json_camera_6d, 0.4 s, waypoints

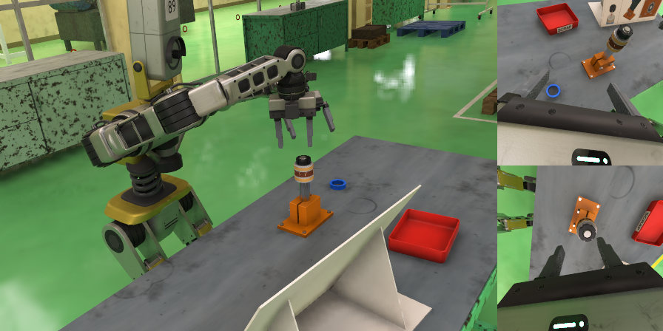R 117 -59 1158, 11 90 42, 99 -4 -16, 62. L 187 -102 1346, 26 88 -39, -96 19 -21, 110. Base. Camera 663, -9 -91 -40
{"right": {"position": [0.117, -0.059, 1.158], "rotation": [0.126, -0.436, 0.891, 0.986, -0.042, -0.159], "gripper": 0.062}, "left": {"position": [0.187, -0.102, 1.346], "rotation": [0.110, -0.429, -0.897, -0.960, 0.188, -0.207], "gripper": 0.110}, "base": [0.000, 0.000, 0.000]}

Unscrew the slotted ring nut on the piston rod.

{"right": {"position": [0.138, -0.051, 1.177], "rotation": [0.553, -0.382, 0.741, 0.829, 0.157, -0.537], "gripper": 0.062}, "left": {"position": [0.186, -0.102, 1.346], "rotation": [0.109, -0.430, -0.896, -0.960, 0.187, -0.207], "gripper": 0.110}, "base": [0.000, 0.000, 0.000]}
